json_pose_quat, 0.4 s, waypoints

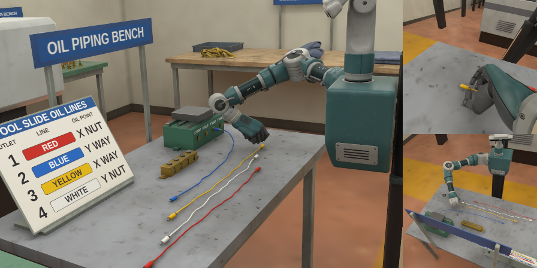R 458 -348 34, -4 -47 -88, -100 7 0, 8, tips 18 30 106, 18 64 107, 6 44 74, -10 40 66, -21 39 59. Base. Camera -113 1278 619, 42 -85 -31, -90 -43 -5
{"arm": {"position": [0.458, -0.348, 0.034], "rotation": [0.180, 0.661, -0.710, 0.167], "gripper": 0.008, "thumb": [0.018, 0.030, 0.106], "index": [0.018, 0.064, 0.107], "middle": [0.006, 0.044, 0.074], "ring": [-0.010, 0.040, 0.066], "little": [-0.021, 0.039, 0.059]}, "base": [0.000, 0.000, 0.000]}

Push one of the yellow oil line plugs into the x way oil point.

{"arm": {"position": [0.443, -0.357, 0.004], "rotation": [0.179, 0.648, -0.722, 0.163], "thumb": [0.018, 0.031, 0.106], "index": [0.017, 0.063, 0.108], "ring": [-0.010, 0.040, 0.065], "little": [-0.022, 0.040, 0.058]}}
